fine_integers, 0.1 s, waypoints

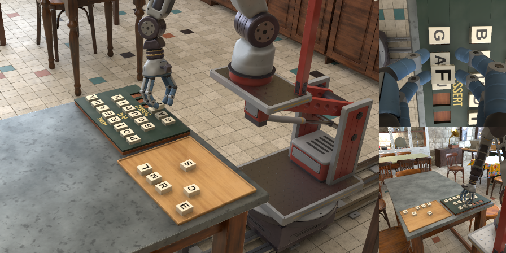R 680 -3 73, 5 31 -95, 100 -1 5, 34, tips 18 -25 147, 18 25 147, -18 26 147, -18 -26 147. Base. Camera 1491 1342 936, -49 -70 -52, -83 55 4
68014,-340,7330,-20729,-20695,-3849,3440,1842,-2535,14699,1842,2505,14681,-1842,2596,14667,-1842,-2572,14662,0,0,0

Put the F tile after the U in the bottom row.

67241,-5423,6454,-20509,-20175,-3724,3453,1842,-2558,14705,1842,2540,14689,-1842,2332,14627,-1842,-2520,14711,-42,-1,1
